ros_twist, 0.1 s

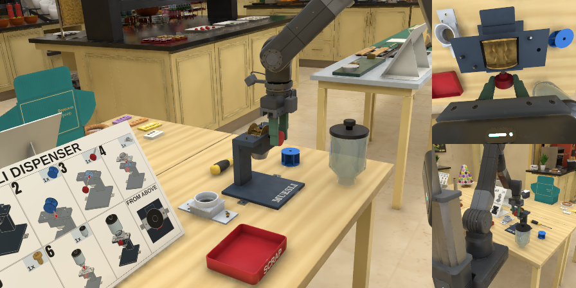R 527 -26 926, 0 0 -100, -26 -96 0, 38. Base. Camera 281 1008 1325, 35 -86 -36, -93 -36 -6

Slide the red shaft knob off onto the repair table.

twist: {linear: {x: -0.141, y: 0.038, z: -0.001}, angular: {x: 0.00, y: 0.00, z: 0.00}}
gripper: {position: 0.028}
cmd_vel: {linear: {x: 0.000, y: 0.000}, angular: {z: 0.00}}
